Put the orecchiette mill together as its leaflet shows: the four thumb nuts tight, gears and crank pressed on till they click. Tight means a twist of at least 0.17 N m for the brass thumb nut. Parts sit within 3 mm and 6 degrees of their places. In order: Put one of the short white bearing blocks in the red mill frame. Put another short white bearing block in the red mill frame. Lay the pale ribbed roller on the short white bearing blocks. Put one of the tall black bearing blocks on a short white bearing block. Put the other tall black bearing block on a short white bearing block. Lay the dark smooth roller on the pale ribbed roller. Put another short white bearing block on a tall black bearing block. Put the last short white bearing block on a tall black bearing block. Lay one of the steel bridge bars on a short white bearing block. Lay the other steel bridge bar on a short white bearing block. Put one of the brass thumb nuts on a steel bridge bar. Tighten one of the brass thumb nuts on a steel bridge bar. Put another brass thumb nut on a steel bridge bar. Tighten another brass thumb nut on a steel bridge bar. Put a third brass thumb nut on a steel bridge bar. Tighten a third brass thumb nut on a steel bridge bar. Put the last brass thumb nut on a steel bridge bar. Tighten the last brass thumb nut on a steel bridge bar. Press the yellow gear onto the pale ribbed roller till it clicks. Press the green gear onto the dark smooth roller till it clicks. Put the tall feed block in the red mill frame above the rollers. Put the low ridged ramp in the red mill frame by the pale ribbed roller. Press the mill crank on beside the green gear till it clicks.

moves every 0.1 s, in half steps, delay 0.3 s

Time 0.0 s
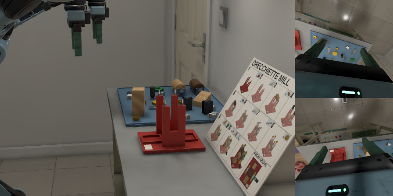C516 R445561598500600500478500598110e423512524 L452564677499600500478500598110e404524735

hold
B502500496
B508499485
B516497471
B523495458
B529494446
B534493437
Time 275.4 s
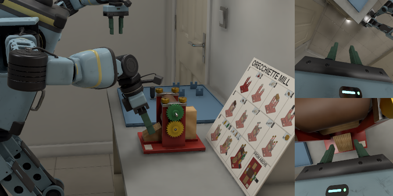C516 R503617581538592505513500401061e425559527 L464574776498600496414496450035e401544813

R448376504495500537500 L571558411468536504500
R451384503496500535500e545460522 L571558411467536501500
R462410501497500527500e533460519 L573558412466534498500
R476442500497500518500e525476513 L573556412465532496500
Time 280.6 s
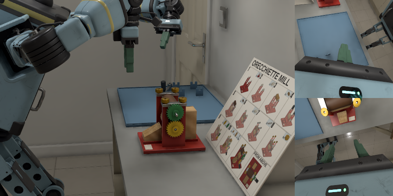C516 R486571582500600500513500401061e436548532 L515576710474571434407502538000e458550773

hold
hold
hold
hold
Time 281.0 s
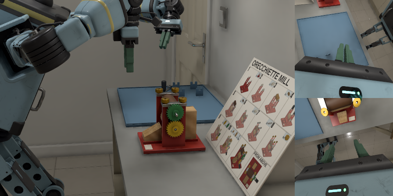C516 R486571582500600500513500401061e436548532 L515576710474571434407502538012e458550773

hold
L504518515504484500500
L509540534507466499500
L515568561507444499500
L520590580507426499500
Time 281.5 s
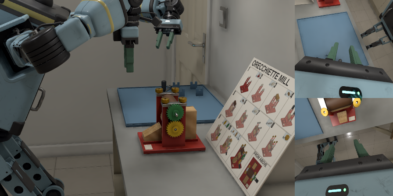C516 R486571582500600500513500401061e436548532 L515576710474571434407502538035e458550773

L522600590503414499500
L522598590497412497500e415524581
L519592578493424497500e432522558
L518580560491440496500e452522536
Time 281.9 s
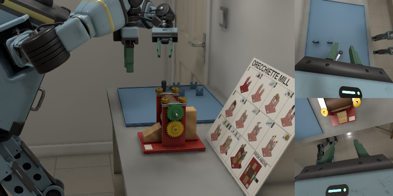C516 R486571582500600500513500401061e436548532 L518591722501575433400501499035e447555789

L513564532493466497500e475520518
L509538504496488498500
L504522495
hold
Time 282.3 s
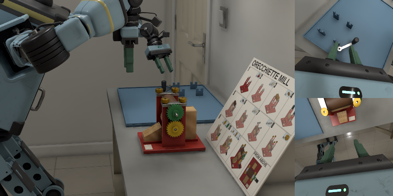C516 R486571582500600500513500401061e436548532 L522611739539572442417500444035e432561802

hold
hold
hold
L504514495500502500500
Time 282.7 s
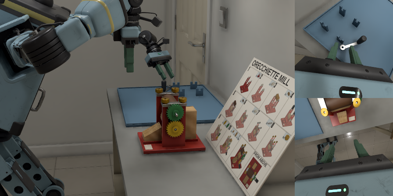C516 R486571582500600500513500401061e436548532 L524617740543571443420500440035e432563802

L507528490500504500500
L507536488
L508534491
L505524493
L502512496
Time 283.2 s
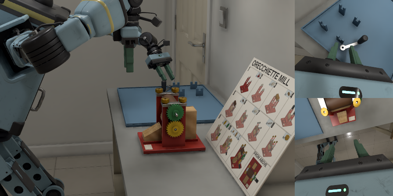C516 R486571582500600500513500401061e436548532 L524620739542571443419500441035e433564801

hold
hold
L500500500500500500465
hold
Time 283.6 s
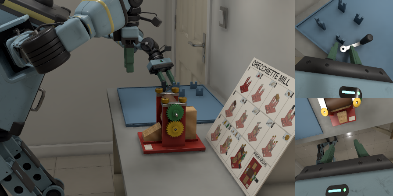C516 R486571582500600500513500401061e436548532 L526625737542571443419500441035e435567800

hold
hold
hold
hold
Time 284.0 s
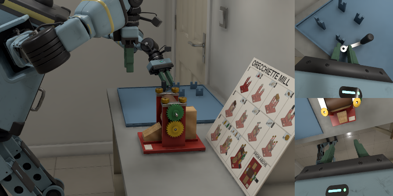C516 R486571582500600500513500401061e436548532 L526625737542571443419500441021e435567799

L487490505
L474476510
L469448511
L473422508
L488402503
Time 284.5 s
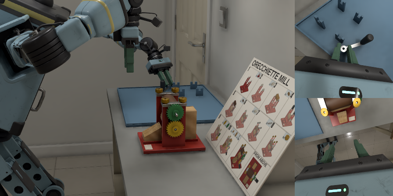C516 R486571582500600500513500401061e436548532 L524624738542571443419500441020e434567800

L502392501e494456504
L507384499e501452498
L508386497e499456497
L506392496e502460494
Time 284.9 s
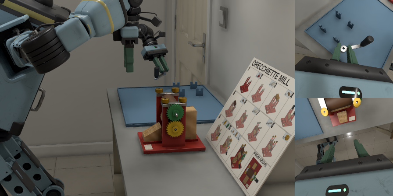C516 R486571582500600500513500401061e436548532 L519606739542571443419500441019e428560805

L505402498e508464491
L504428500e502474494
L504454500
L503478499
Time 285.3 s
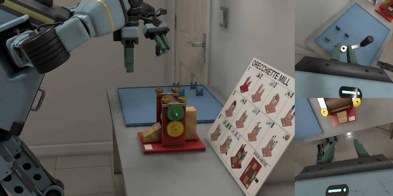C516 R486571582500600500513500401061e436548532 L520581739541571443419500441019e428550804

hold
hold
hold
B500498499
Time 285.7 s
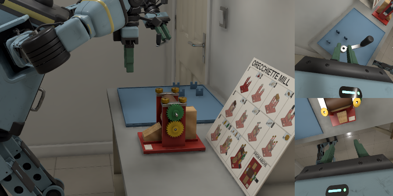C516 R486571582500600500513500401061e436548532 L521573739541571443419500442019e429546803

B501496496
B501492494
B501489491
B502486489
B503483486
B503480484
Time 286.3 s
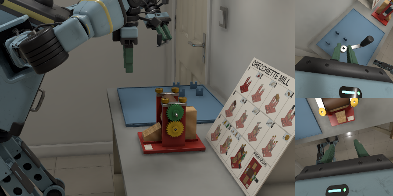C516 R486571579500600500512500401061e435548530 L522573736541571442418500442019e431546800

B503478482
B503475480
B503473478
B503470476
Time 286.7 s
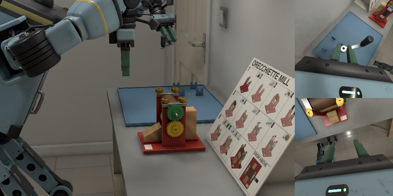C516 R484571568500600500508500400061e432548521 L527573723538571440416500446019e438546791

B504468475
B504467473
B504465472
B504464471
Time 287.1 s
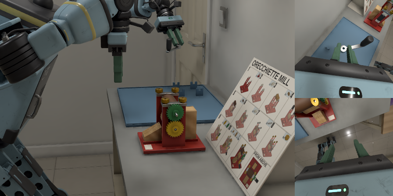C516 R480571549500600500501500400061e424548506 L533573701534571438413500452019e449546775

B504463470
B505462469
B505461469
B504461469
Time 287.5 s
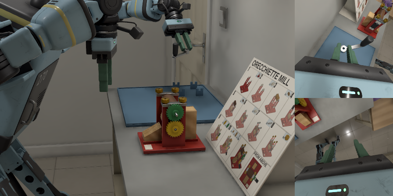C516 R472571526500600500493500400061e414548488 L538573673529571435409500459019e462546754

B504461469
B505461469
B505462469
B504463469
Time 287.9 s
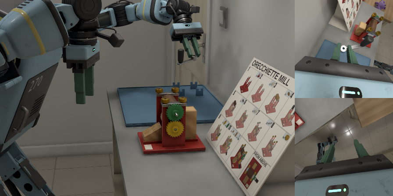C516 R462571501500600500483500401061e400548468 L542573640522571433405500468019e473546728

B504464470
B504465472
B504466473
B504468475
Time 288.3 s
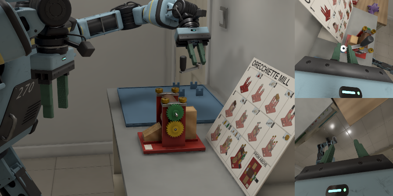C516 R450571477500600500474500403061e385548451 L542573608516571431403500477019e482546703

B504470476
B503472477
B503475479
B503478482
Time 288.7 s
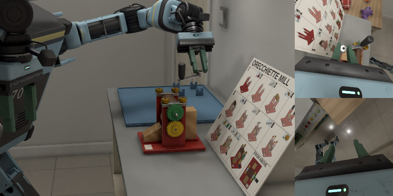C516 R437571457500600500466500406061e370548436 L540573580510571430401500485019e488546679

B503480484
B502482486
B502485488
B502489491
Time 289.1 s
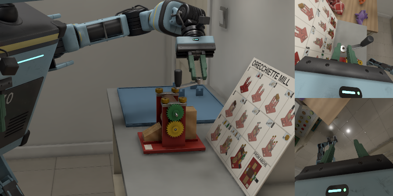C516 R426571443500600500460500408061e358548426 L536573559506571430400500492019e491546661

B501492494
B501495496
hold
hold
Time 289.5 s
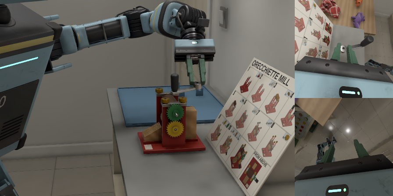C516 R419571434500600500457500410061e350548421 L534573546503571429400500496019e493546650

hold
hold
hold
hold
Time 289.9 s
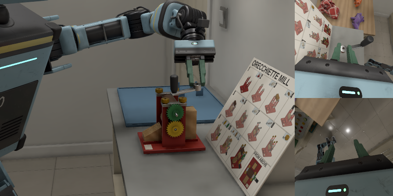C516 R418571433500600500456500410061e349548420 L534573544503571429400500496019e493546648

L498512499513492495500
L496524500529484489500
L490536498547474481500
L487548499560468476500
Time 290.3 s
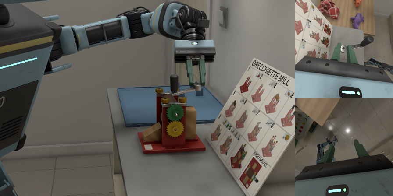C516 R418571433500600500456500410061e349548420 L534573544503571429400500496019e493546648

L489550500565464471500
L490546502565462469500e502434383
L487542505566462468500e497444361
L484540506566462468500
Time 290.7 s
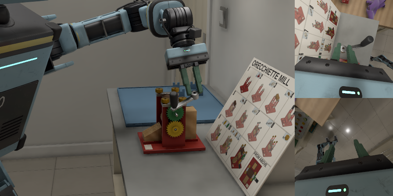C516 R418571433500600500456500410061e349548420 L532581544523588458403516481019e494537640

L483540504566462468500
L483538504567462466500
L481536503565462465500
L477532503563464466500
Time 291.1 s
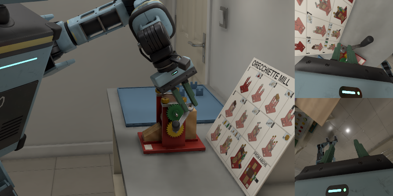C516 R418571433500600500456500410061e349548420 L529591545547587514418549472019e494526612

L476524509551472472500
L479518517537480479500
L488508523520488489500
L494504524
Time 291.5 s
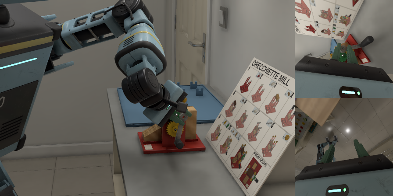C516 R418571433500600500456500410061e349548420 L526598546554554565441579484019e489534578

L497500516
hold
L500500500
hold
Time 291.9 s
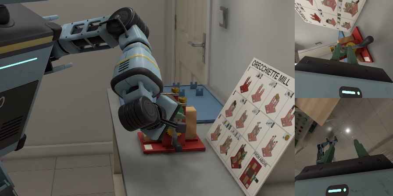C516 R418571433500600500456500410061e349548420 L523601550551536578450586493019e487540571

hold
L501500503498506495500
L504498506495510487500
L504498506493512486500
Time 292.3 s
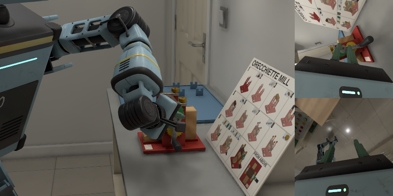C516 R418571433500600500456500410061e349548420 L523601551551536578450586493019e487540572

L502498505494510489500
L501498503497506492500
hold
hold
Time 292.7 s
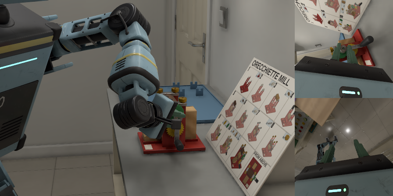C516 R418571433500600500456500410061e349548420 L523600552559534573457590493019e488537574

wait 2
L499500502
L499498506498500499500e498490504
L500498511
L499498513
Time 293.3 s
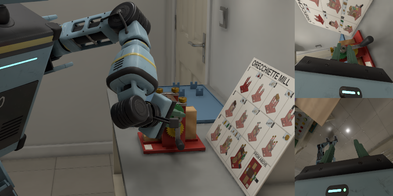C516 R418571433500600500456500410061e349548420 L524600553561533572459591493019e488537575

L498500510
L498500510
L498500510
L500500511
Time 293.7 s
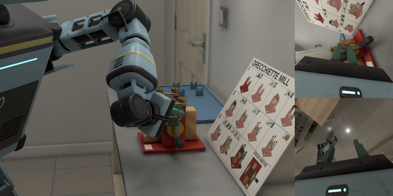C516 R418571433500600500456500410061e349548420 L523600555562533571459591492019e488535576

L500502511
L498502510
L499502508
L499502508
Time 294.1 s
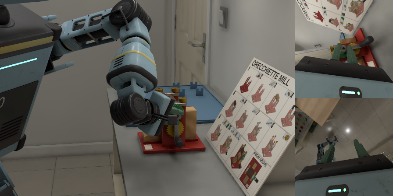C516 R418571433500600500456500410061e349548420 L523600557562533571459591493019e488534577

L499502508
L498502510
L499502513
L498502514
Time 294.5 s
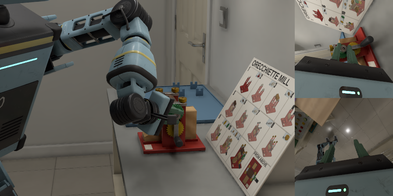C516 R418571433500600500456500410061e349548420 L523600558562533571460591493019e489534579

L497502516
L498502521
L497502523
L498502525
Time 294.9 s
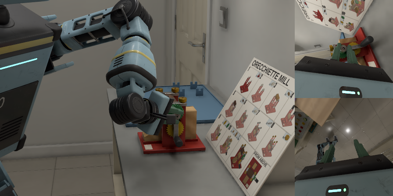C516 R418571433500600500456500410061e349548420 L523600558563533570460591493019e489533579

L497502527
L497502527
L497502527
L503500503500496500500
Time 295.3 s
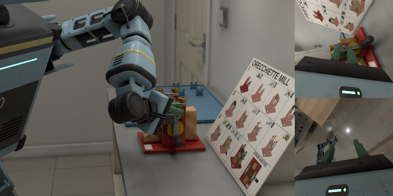C516 R418571432500600500456500410061e349548420 L522600559563533570460591493020e489533580

L504502502
hold
hold
hold
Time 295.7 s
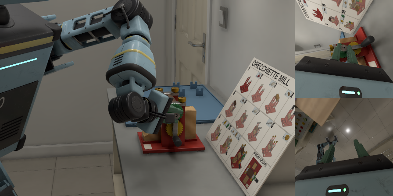C516 R418571433500600500456500410061e349548420 L522600560562534571460591492019e489533580

hold
L503502503502498501517
hold
hold
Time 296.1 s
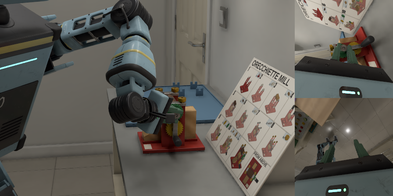C516 R418571433500600500456500410061e349548420 L522600560562533571460591492019e489533580

hold
L501500492
L503500473
L506490450
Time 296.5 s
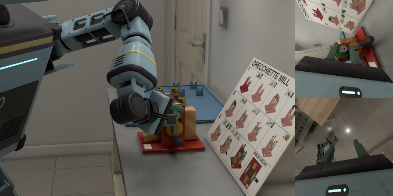C516 R418571433500600500456500410061e349548420 L523600560562533571460591493036e489533580

L510470430
L510440441500500500513
L506406472
L503386497
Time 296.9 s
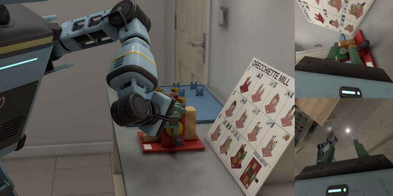C516 R418571433500600500456500410061e349548420 L524599552561533572459591493036e488535576

L500388504e467418516
L500408504e466430509
L500434500
L502464501
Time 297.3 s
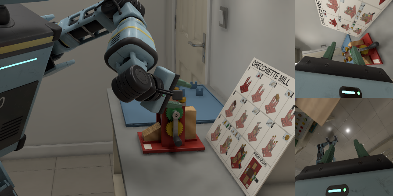C516 R418571433500600500456500410061e349548420 L525578547561534571459591492049e483526574

L502486501
hold
hold
hold
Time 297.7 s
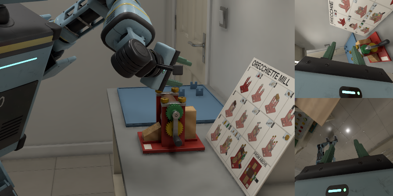C516 R418571433500600500456500410061e349548420 L525566547562534571459591492049e478516576

hold
hold
hold
hold
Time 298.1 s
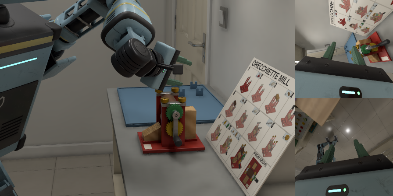C516 R418571433500600500456500410061e349548420 L525566547562534571459591492049e478516576

hold
hold
hold
hold
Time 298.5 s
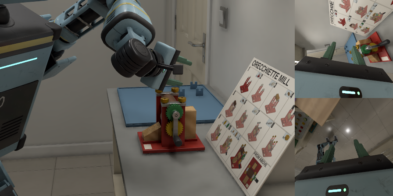C516 R418571433500600500456500410061e349548420 L525566547562534571459591492049e478516576

done
